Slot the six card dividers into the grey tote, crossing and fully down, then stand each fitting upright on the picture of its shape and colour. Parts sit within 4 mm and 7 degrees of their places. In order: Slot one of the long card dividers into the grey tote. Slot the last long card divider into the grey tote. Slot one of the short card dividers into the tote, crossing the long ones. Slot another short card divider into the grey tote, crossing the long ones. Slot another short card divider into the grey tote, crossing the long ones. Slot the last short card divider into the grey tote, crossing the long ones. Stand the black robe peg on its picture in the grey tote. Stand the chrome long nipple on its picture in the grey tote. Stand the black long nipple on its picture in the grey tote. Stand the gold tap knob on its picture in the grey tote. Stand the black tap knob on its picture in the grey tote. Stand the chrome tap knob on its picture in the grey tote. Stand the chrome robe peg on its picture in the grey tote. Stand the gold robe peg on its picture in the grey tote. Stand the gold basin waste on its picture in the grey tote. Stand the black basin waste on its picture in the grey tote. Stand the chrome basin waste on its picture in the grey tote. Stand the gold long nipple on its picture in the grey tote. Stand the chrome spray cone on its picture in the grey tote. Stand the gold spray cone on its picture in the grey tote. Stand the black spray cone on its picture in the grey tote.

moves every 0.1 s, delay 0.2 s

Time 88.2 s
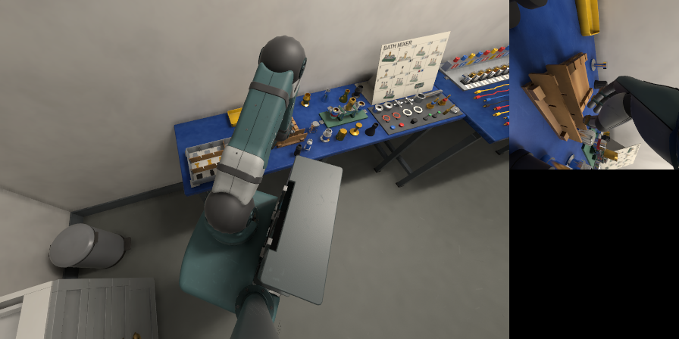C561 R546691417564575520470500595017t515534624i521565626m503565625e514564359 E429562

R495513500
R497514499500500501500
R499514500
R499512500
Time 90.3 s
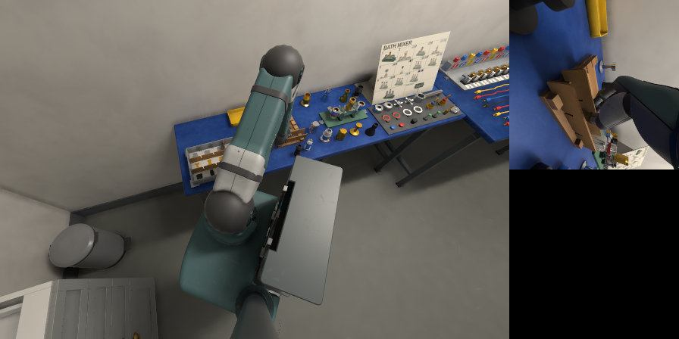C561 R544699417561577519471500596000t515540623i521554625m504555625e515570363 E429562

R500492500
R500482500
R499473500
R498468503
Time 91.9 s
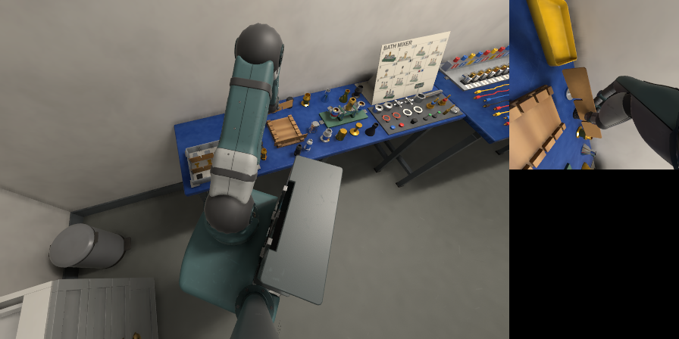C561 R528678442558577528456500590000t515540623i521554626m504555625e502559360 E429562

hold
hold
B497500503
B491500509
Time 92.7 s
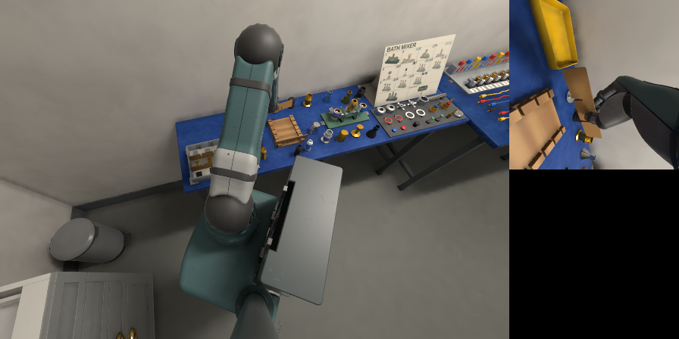C561 R528678442558577528456500590000t515540623i521554626m504555625e502559360 E429562

B459499540
R501499500500500500500 B454498545
B448498553
R500500500 B444497558
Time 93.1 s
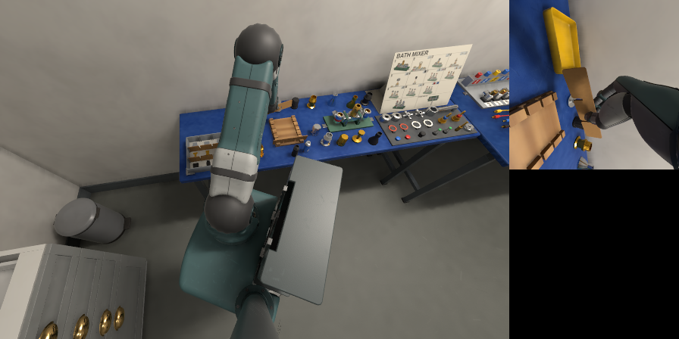C561 R527678442557577528456500590000t515540623i521554626m504555625e501559361 E429562

B439497562
R499500500 B435496567
B433496569
B431495572
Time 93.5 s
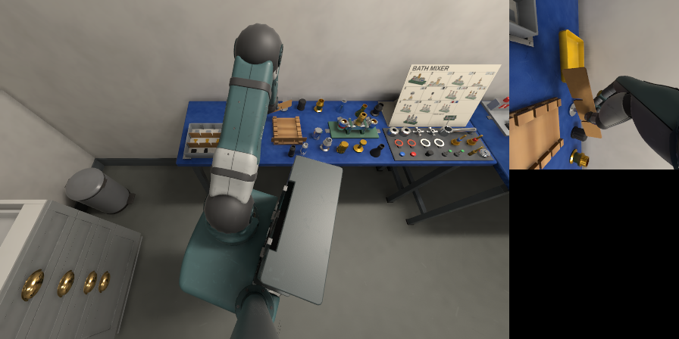C561 R527678442557577528456500590000t515540623i521554626m504555625e500559361 E429562

B428495573
B426495575
B426495575
B426494576
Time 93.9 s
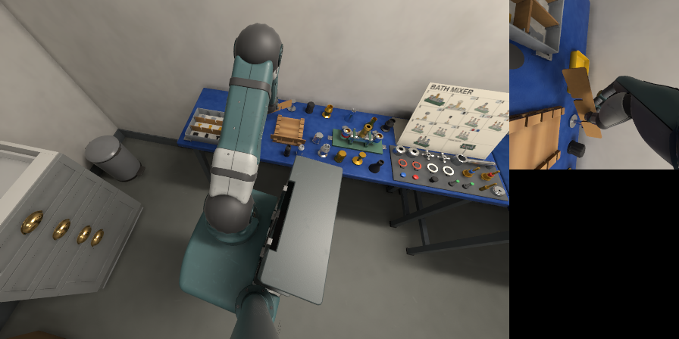C561 R527677442557577528456500590000t515540623i521554626m504555625e500558361 E429562

R498501501 B426494576
B427495573
B429495571
B431495570
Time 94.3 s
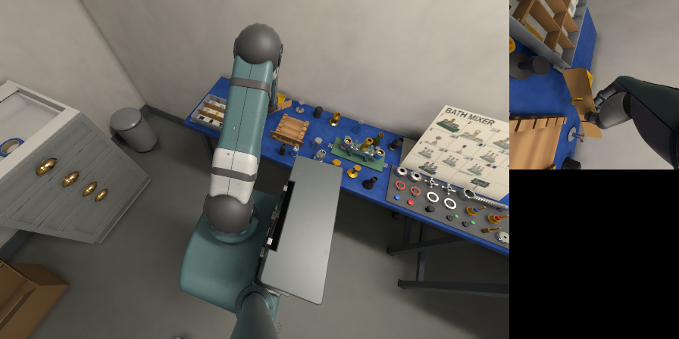C561 R527678442557577528456500590000t515540623i521554626m504555625e500558361 E429562

B434495568
B438495563
B442496559
R500500501 B446496553
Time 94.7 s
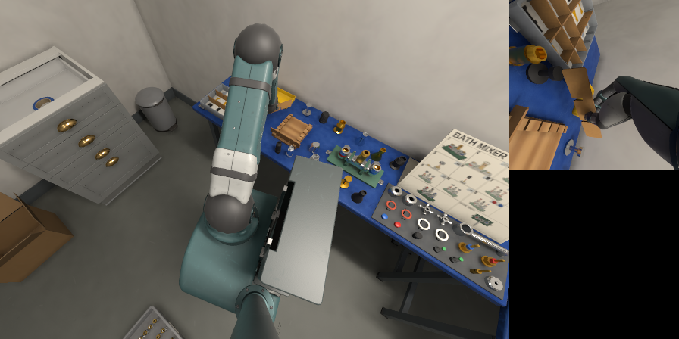C561 R527678442557577528456500590000t515540623i521554626m504555625e500559361 E429562

B451497548
B456497542
B462498535
R500500500 B468498529
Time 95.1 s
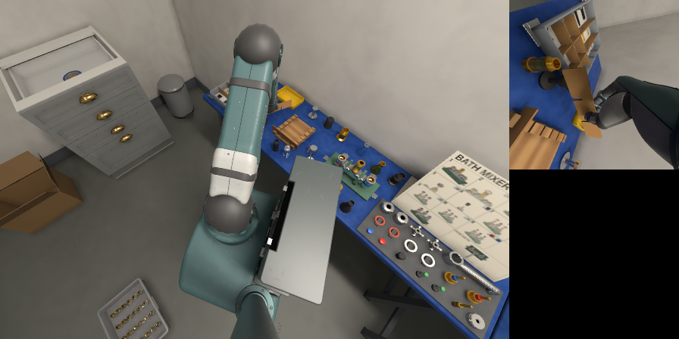C561 R527678443557577528456500590000t515540623i521554626m504555625e500559361 E429562

B474499521
B480499515
R500500500 B487499508
B494499504
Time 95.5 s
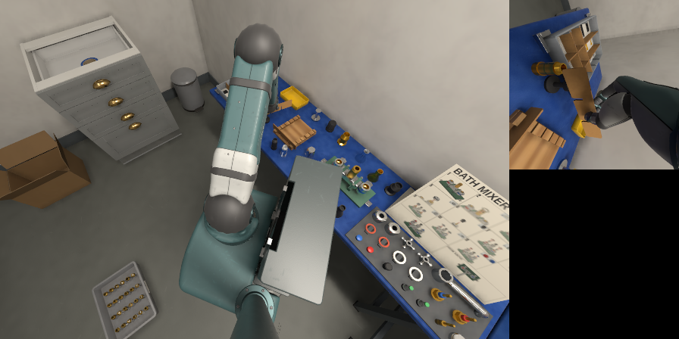C561 R527678442557577528456500590000t515540623i521554626m504555625e501559360 E429562

hold
hold
hold
hold
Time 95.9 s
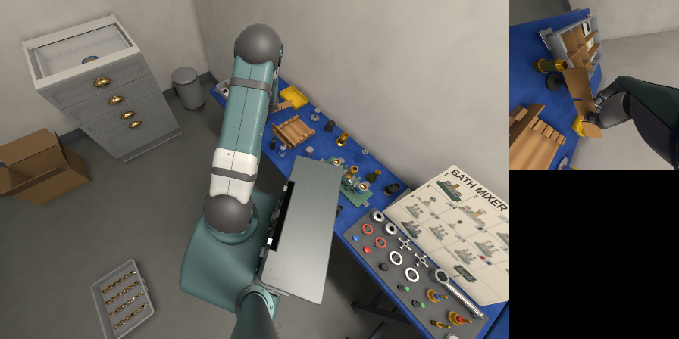C561 R527678442557577528456500590000t515540623i521554626m504555625e502559360 E429562

hold
hold
hold
hold
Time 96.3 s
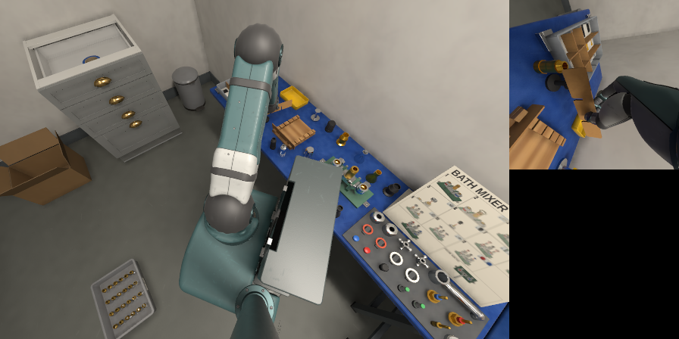C561 R527678442557577528456500590000t515540623i521554626m504555625e502559360 E429562

R491500510501498500500 B500500500
R481500521501496501500
R472500531501495501500
R466500538502494501500
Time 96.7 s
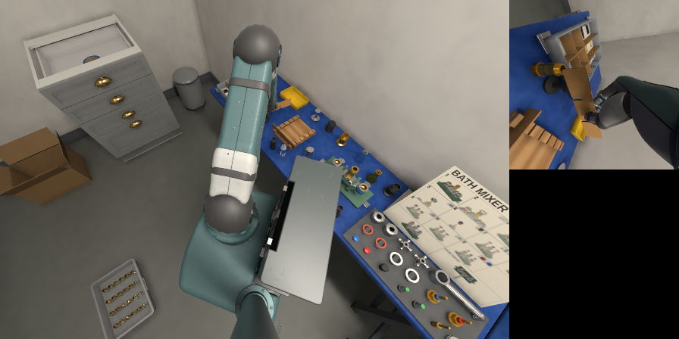C561 R525678445557577530454499589000t515540623i521554626m504555625e501559360 E429562

R464500540502494501500
R462500541502494502500
R461499541503495502500
R462500541503495502500
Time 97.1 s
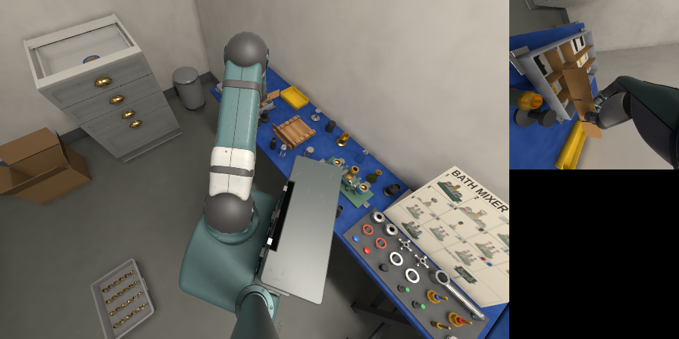C561 R513678459554577535448497586000t515540623i521554626m504555625e495565365 E429562

R463501540502495501500
R463502539502495501500
R465504537502496501500
R467507534502496502500
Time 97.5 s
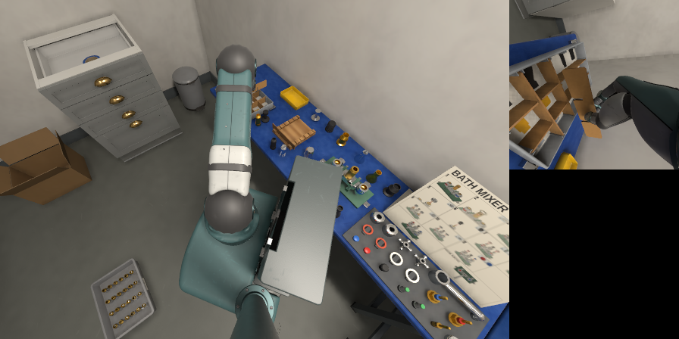C561 R496678479548577541441493581000t515540623i521554626m504555625e489575371 E429562

R472513529502497501500
R477518524502497501500
R486520515
R492518507
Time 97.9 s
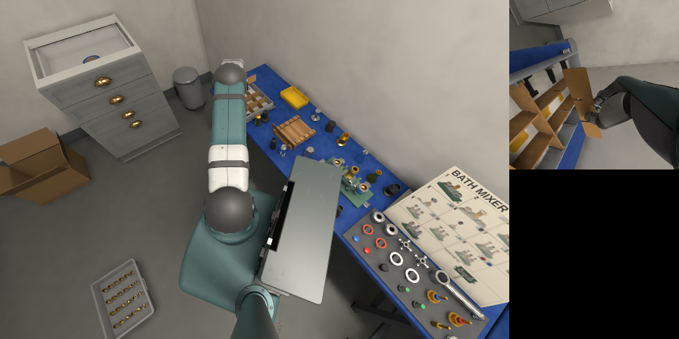C561 R484682493545577545437491577000t515540623i521554626m504555625e483589376 E429562

R497511501
hold
hold
hold
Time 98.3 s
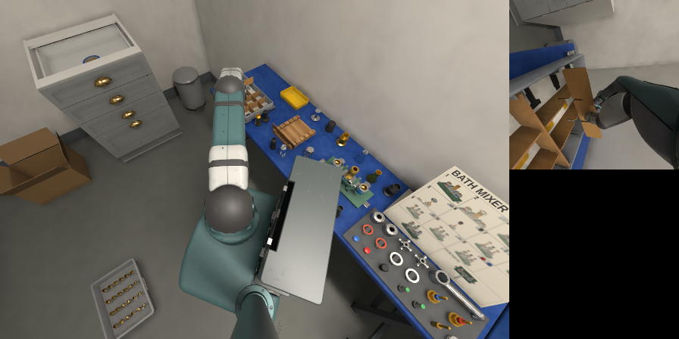C561 R481688496544577546437490577000t515540623i521554626m504555625e482600377 E429562

R501502500
R502504499
R502505499
R501505500
R500506500
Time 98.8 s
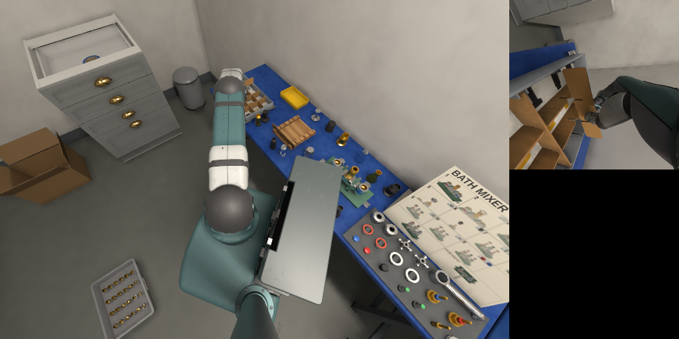C561 R482689496544577546437490577000t515540623i521554626m504555625e482601377 E429562

R500507500
R500507500501500500500
R500507500
R500505500
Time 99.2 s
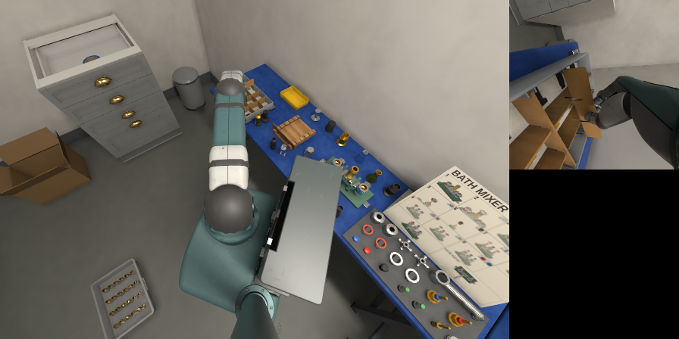C561 R482692496544577546437490577000t515540623i521554626m504555625e482603378 E429562

hold
hold
hold
R499508500
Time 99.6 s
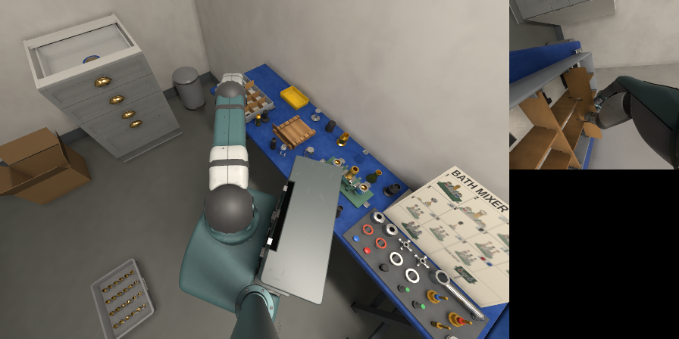C561 R482694496544576547437489577000t515540623i521554626m504555625e482605378 E429562

R499515500
R500519500
R500515500
R500509499
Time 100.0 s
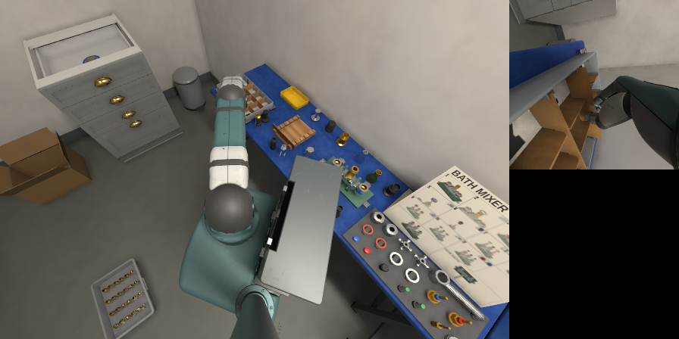C561 R482697496544577547437489577000t515540623i521554626m504555625e482608378 E429562

hold
hold
Rt500493500i500509501m500510499
Rt501490500i499509501m501510499
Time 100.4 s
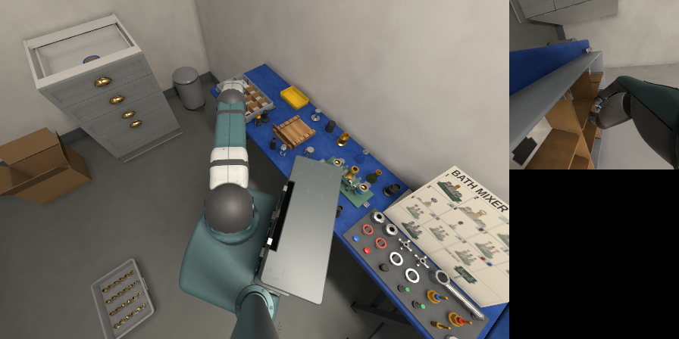C561 R482701496544576547437489577000t515540623i521554626m504555625e482612378 E429562

Rt501487499i498509500m501510498
Rt500496500i500507499m500506500
Rt499502501i501503499m499502501
Ri501501500m499499502
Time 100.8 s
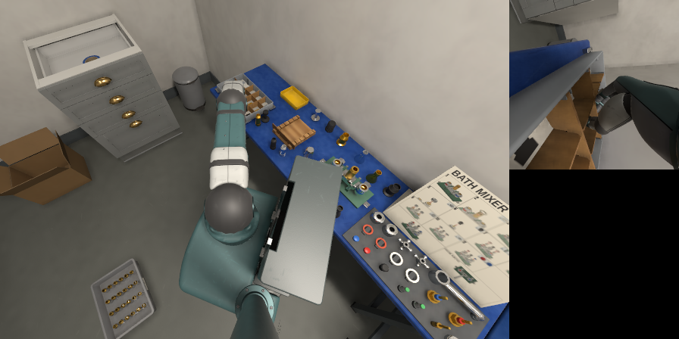C561 R482701496544576547437489577019t516530623i520563626m505565623e482612378 E429562

hold
Ri500499500
R500500500
hold
hold
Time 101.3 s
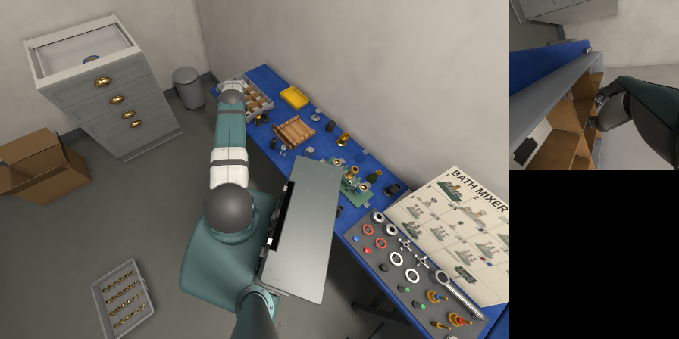C561 R482701496544576547437489577016t515534624i521565626m504565625e482612378 E429562

R501486498
R503472495499500500500
R509463487499501499500
R515464478499501499500
R521470468499502499500
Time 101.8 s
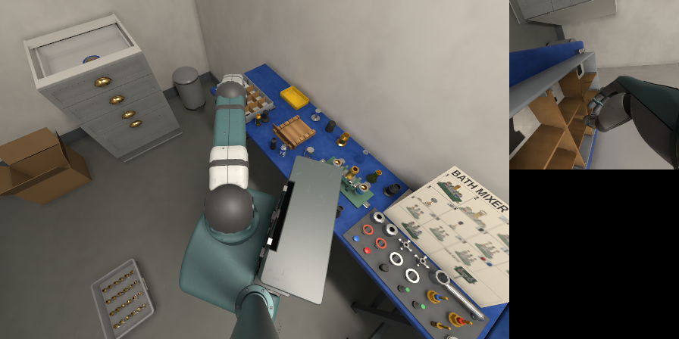C561 R483694494544577547437490577016t515534624i521565625m504565625e482605378 E429562

R527479461498503498500
R530488456498503498500
R532495454498504498500
R533499453497504498500
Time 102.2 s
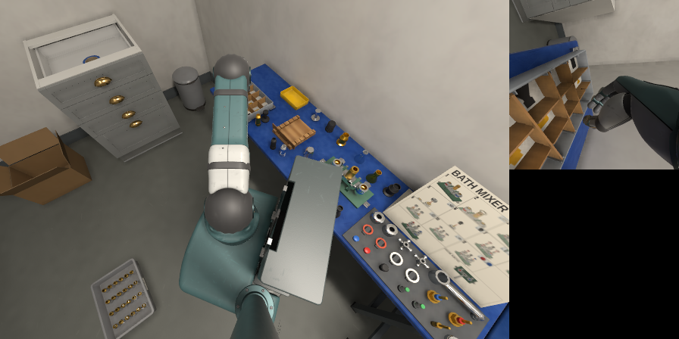C561 R491682480547576544439492579016t515534624i521565625m504565625e485582374 E429562

R533500453497504498500
R534501453498505498500
R534501453498505498500
R532501455497505498500
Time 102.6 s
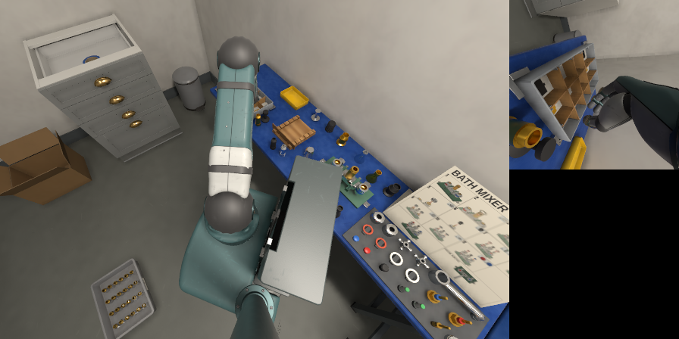C561 R502681462551576540443495582016t515534624i521565625m504565625e491569368 E429562

R529501459497505499500
R523501469498504499500
R517500480499503499500
R510501489
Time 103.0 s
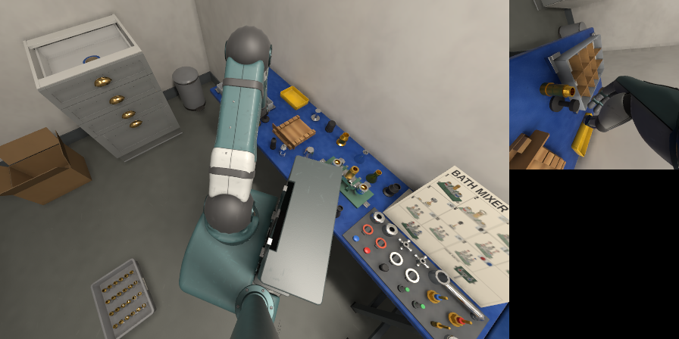C561 R516682442556576534449499586016t515534624i521565625m504565625e496561363 E429562

hold
hold
hold
hold
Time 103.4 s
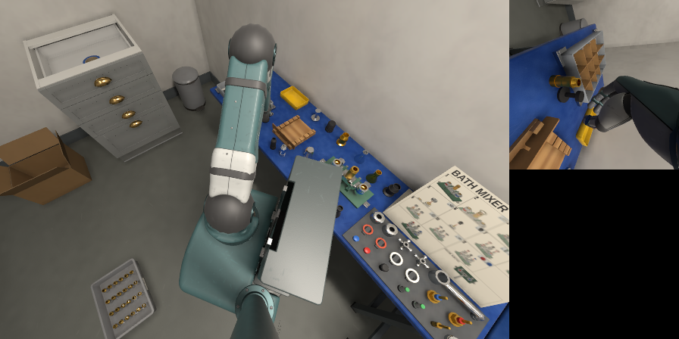C561 R519682438557576532451500587016t515534624i521565625m504565625e499559361 E429562

hold
B503500496
B509500490
B517500483
B524500477
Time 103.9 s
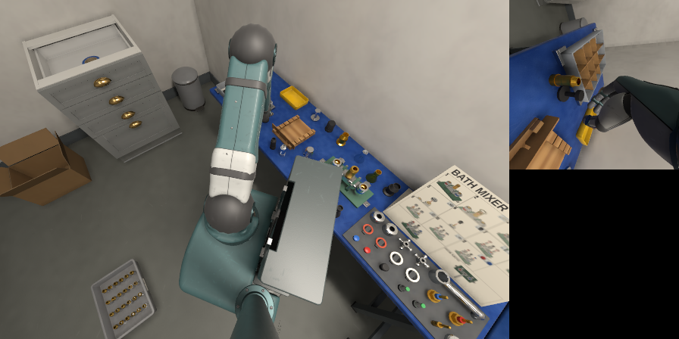C561 R519682438557576532451500587016t515534624i521565625m504565625e498559361 E429562

B530499471
R501500500 B536499464
B542499458
B547498452
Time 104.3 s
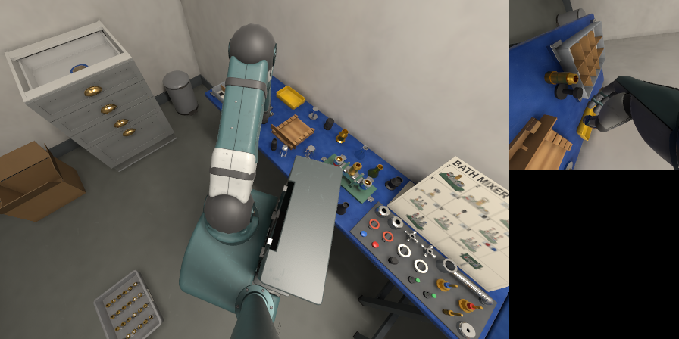C561 R519682438557576532451500587016t515534624i521565625m504565625e499559360 E429562

B552497445
B557497441
R500500500 B562497438
B565496434
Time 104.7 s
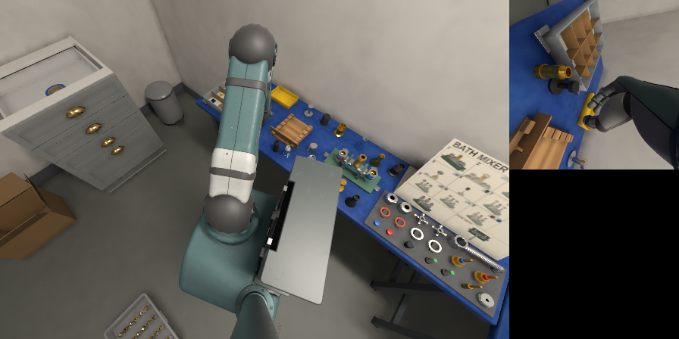C561 R519682438557576532451500587016t515534624i521565625m504565625e500559360 E429562

B568496429
B570495428
B573495426
B574495424
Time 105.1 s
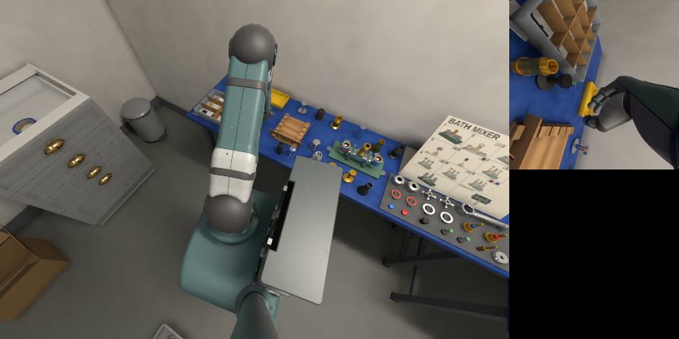C561 R520682438557576532451500587016t515534624i521565625m504565625e500559360 E429562

B574495425
B574494424
B573494424
B571495427
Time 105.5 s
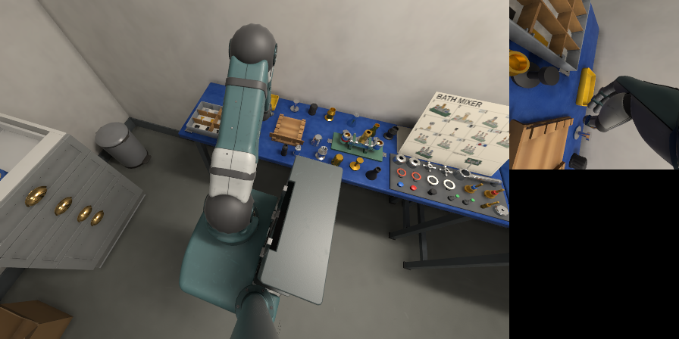C561 R520682438557576532451500587016t515534624i521565625m504565625e499559361 E429562

B570495431
B568495432
B564495434
B560496439
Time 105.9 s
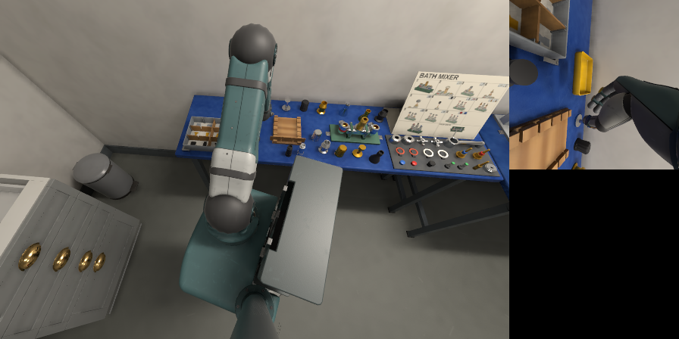C561 R520682438557576532451500587016t515534624i521565625m504565625e500559360 E429562

B556496445
B551497450
B546497455
B540498461
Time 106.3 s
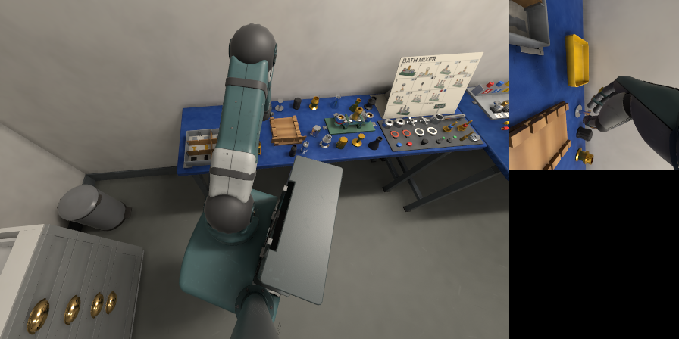C561 R520682437557576532451500587016t515534624i521565625m504565625e499559361 E429562

B534498467
R500500500 B528498474
B521499482
R499500500 B514499490
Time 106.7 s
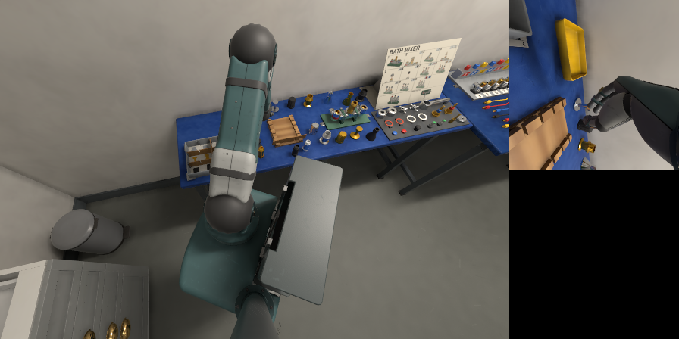C561 R520682437557576532451500587016t515534624i521565625m504565625e500559360 E429562

B507499495
hold
hold
hold
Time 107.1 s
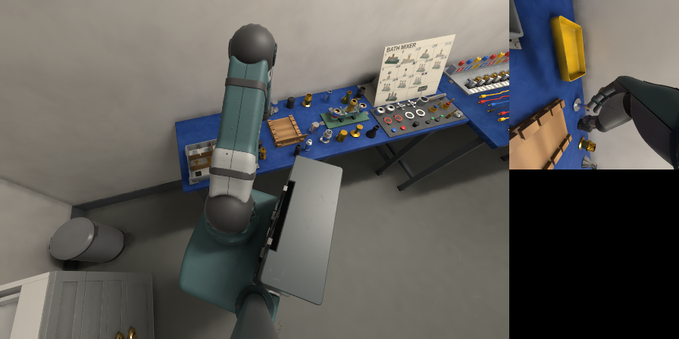C561 R519682438557576532451500587016t515534624i521565625m504565625e499559361 E429562

hold
hold
hold
hold
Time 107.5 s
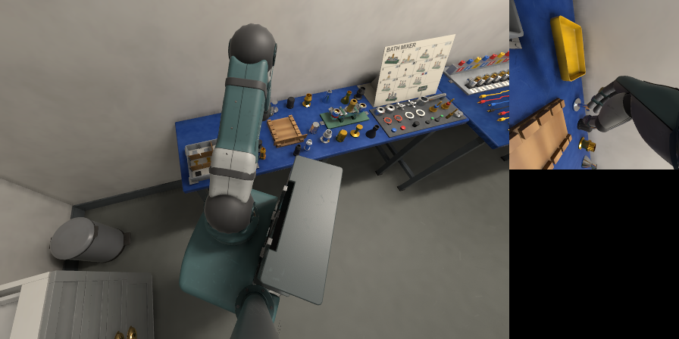C561 R519682438557576532451500587016t515534624i521565625m504565625e499559361 E429562

hold
hold
R508500493500502500500 B500500500
R517500484500503499500
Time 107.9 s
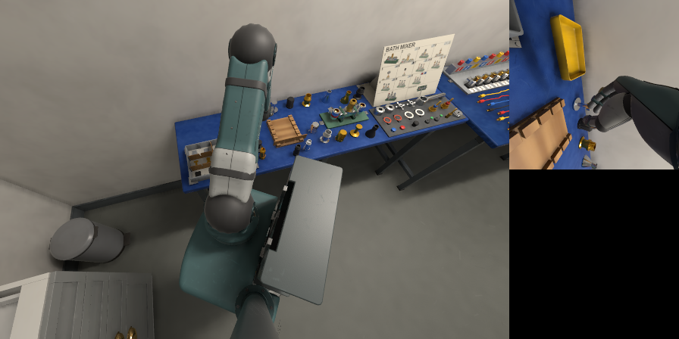C561 R519682438557576532451500587016t515534624i521565625m504565625e499559361 E429562

R526500476501505499500
R531500471501507499500
R534502469500508499500
R534503469500508498500
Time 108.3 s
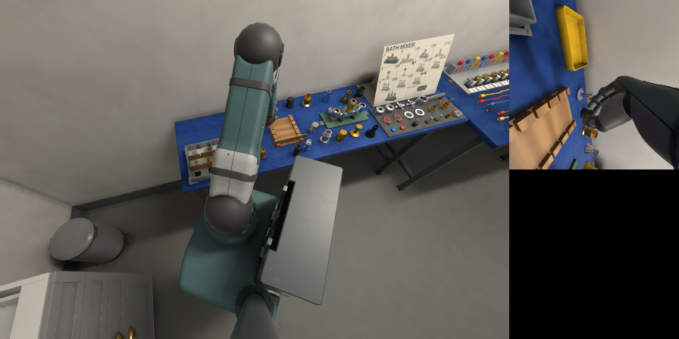C561 R525682432559575530455500589016t515534624i521565625m504565625e502558359 E429562

R533504470501507498500
R531507473501507498500
R528512476500507499500
R523516480500506499500
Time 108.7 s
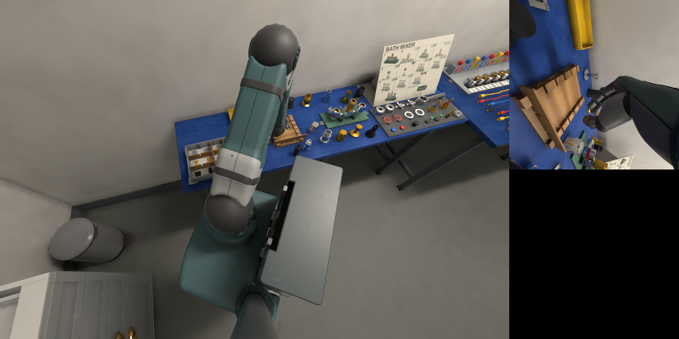C561 R541683417564573523466500594016t515534624i521565625m504565625e509557356 E429562

R514517487
R507514494
R503508498
hold
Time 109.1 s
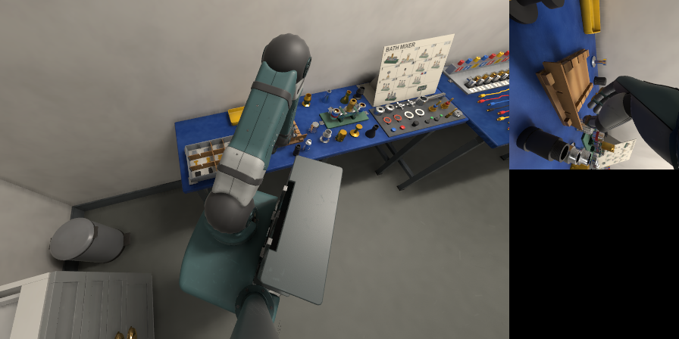C561 R548689410566573519472500596016t515534624i521565625m504565625e516562357 E429562

hold
hold
R495503501499501503500
R490507502498501506500
R492512502
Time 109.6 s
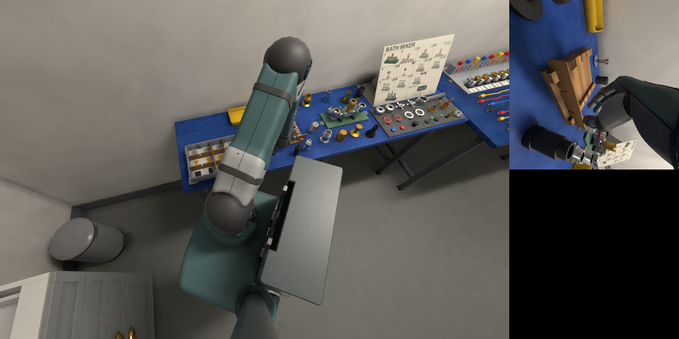C561 R549691410566572519472500596016t515534624i521565625m504565625e517563357 E429562

R496515501500500502500
R498515501
R499513500
R499508500500500500500
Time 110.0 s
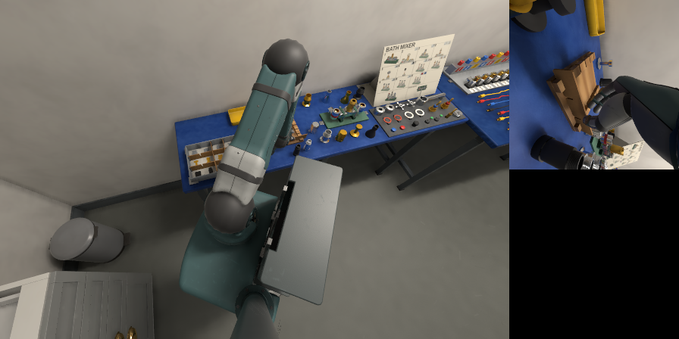C561 R546696410562576517474500596016t515534624i521565625m504565625e517566360 E429562

R500503500
hold
hold
Rt500508500i500493500m500493500
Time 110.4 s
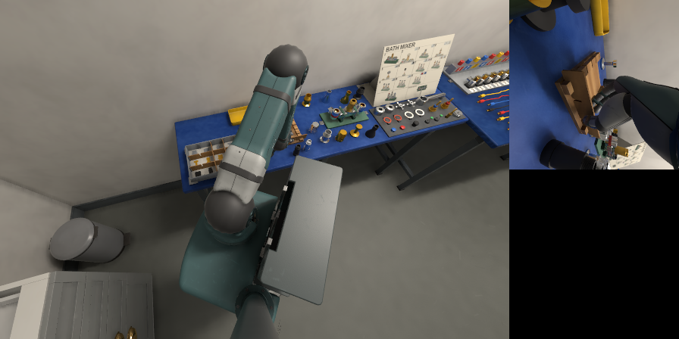C561 R545699410562576517474500596016t515534624i521565625m504565625e517569361 E429562

Ri500491500m500491500
Ri500491499m500492500
Ri500495500
hold
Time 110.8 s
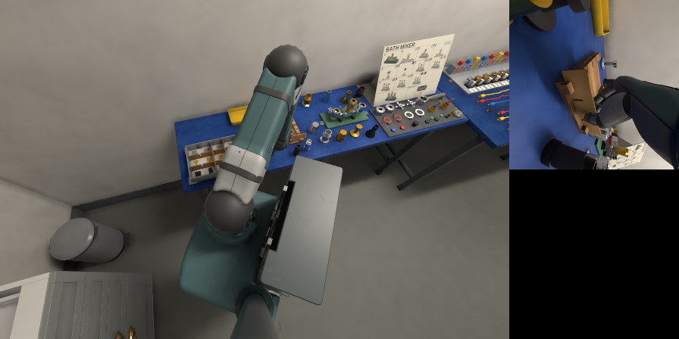C561 R545699410562576517474500596003t515540624i521558626m504558625e517570361 E429562

Rt501503499i500497500m500497500
Rt501504497i500496499m500496499
Rt502505496
Rt502507496i500496498
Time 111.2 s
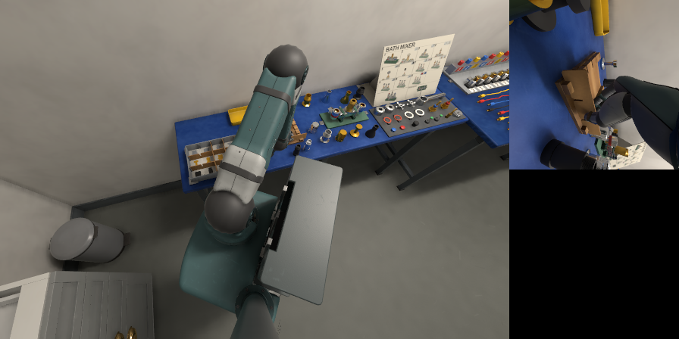C561 R545699410562576517474500596000t515540624i521555626m504556626e517569361 E429562

Rt502508497i500498498
hold
hold
R500492500
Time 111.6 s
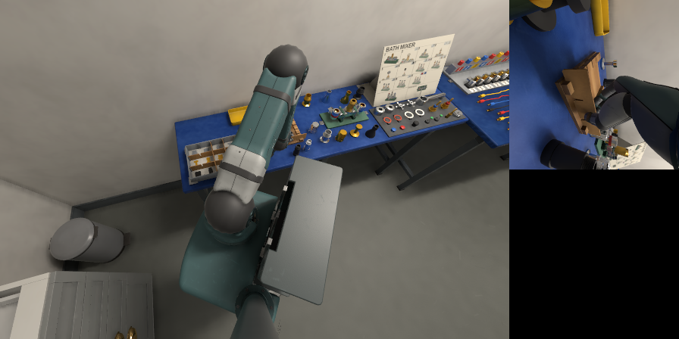C561 R545699410562576517474500596000t516540623i521554625m504555625e517570361 E429562

R500482500
R499473501
R498468502
R492467511500498500500
